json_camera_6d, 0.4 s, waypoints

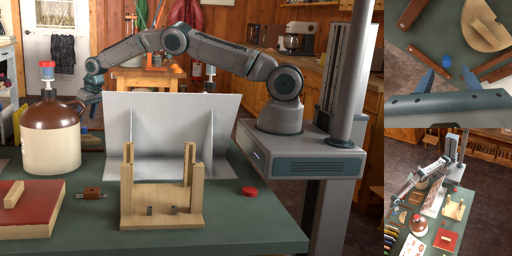R -426 -43 1493, -30 86 41, -47 23 -85, 58. Base. Camera 487, 5 -96 -29
{"arm": {"position": [-0.426, -0.043, 1.493], "rotation": [0.828, 0.449, -0.336, -0.472, 0.234, -0.850], "gripper": 0.058}, "base": [0.000, 0.000, 0.000]}

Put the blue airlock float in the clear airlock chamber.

{"arm": {"position": [-0.429, -0.036, 1.498], "rotation": [0.827, 0.452, -0.335, -0.472, 0.233, -0.850], "gripper": 0.058}, "base": [0.000, 0.000, 0.000]}
